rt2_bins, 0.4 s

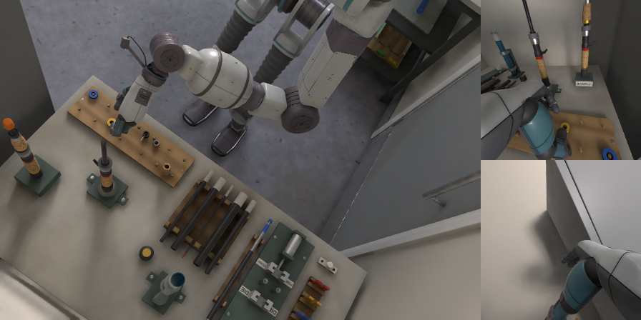R 585 -191 1483, 54 72 -43, 84 -48 25, 119, tips 21 -14 152, 30 130 154, 6 130 155. L 566 -90 789, 25 -32 -91, -82 -58 -2, 22, tips 24 -29 133, 25 -87 135, 9 -55 93. Camera 930 294 1957, -41 -4 -91, -62 74 25

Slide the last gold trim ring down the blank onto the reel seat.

0 128 128 128 128 128 128 0 128 128 128 128 128 128 128 128 128 125 122 112 130 128 133 208 128 128 128 128 128 128 128 128 128
